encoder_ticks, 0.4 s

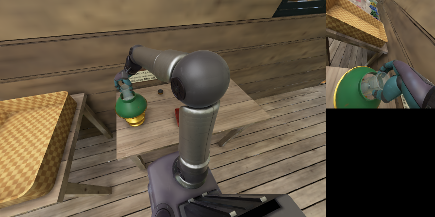R joints -13 15 0 90 34 52 -63, 525 201 302, 0 0 -100, 51 86 0, 43, tips 16 16 125, 24 73 126, 7 74 125, -10 43 56, -22 42 51. Torso joints 591. Base. Head -17 52. Camera 14 132 730, 59 -18 -79, -29 -96 0
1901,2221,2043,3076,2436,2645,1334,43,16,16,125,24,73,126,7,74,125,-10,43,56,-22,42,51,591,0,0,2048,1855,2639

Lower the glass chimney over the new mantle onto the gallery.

1901,2222,2044,3077,2437,2645,1330,48,16,12,125,24,77,126,7,77,125,-10,43,56,-21,41,51,591,0,0,2048,1855,2638
